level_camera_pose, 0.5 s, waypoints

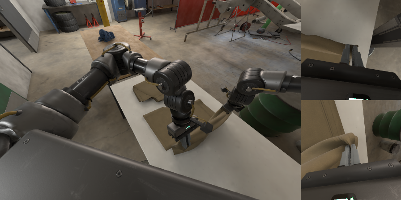R 478 519 334, 39 89 24, 76 -46 46, 4. L 146 433 111, 27 87 -42, -85 1 -52, 8. Base. Head 15 52. Camera 665, 0 79 61, 100 0 0
R620630334539589524576454546004 L536608278527587458415501448008 B500500500 E500500

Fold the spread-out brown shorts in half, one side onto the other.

R620630334540589524576454546000 L536608277526587458415500448006
